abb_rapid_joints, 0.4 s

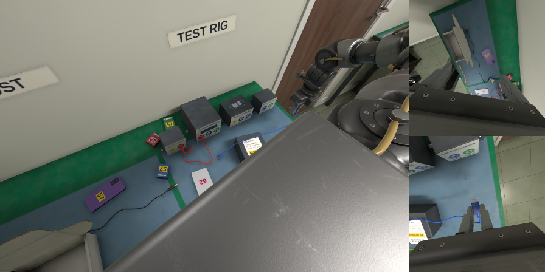R joints 83 91 -119 83 -51 4 95, 288 -710 136, 6 -1 -100, -20 -98 -1, 15. L joints 137 35 -124 112 -72 33 -149, 479 279 483, 0 0 -100, 76 -65 0, 110. Torso joints 888. Base. Camera 104 -44 770, 43 -34 -84, -62 -79 0
T_ROB_R: MoveAbsJ [83.2,90.6,-119.3,82.5,-50.7,4.5,95.1], vmax, fine, tool0;
T_ROB_R: g_MoveTo 14.8;
T_ROB_L: MoveAbsJ [136.9,34.6,-124.0,111.8,-71.8,32.8,-149.5], vmax, fine, tool0;
T_ROB_L: g_MoveTo 110.0;
Set_torso [887.6];
Set_base [0.0,0.0,0.0];

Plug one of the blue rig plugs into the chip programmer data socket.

T_ROB_R: MoveAbsJ [69.7,72.9,-122.9,67.9,-34.4,10.8,103.1], vmax, fine, tool0;
T_ROB_R: g_MoveTo 0.0;
T_ROB_L: MoveAbsJ [136.9,34.6,-124.0,112.0,-71.9,32.8,-149.3], vmax, fine, tool0;
Set_base [0.1,0.0,0.0];
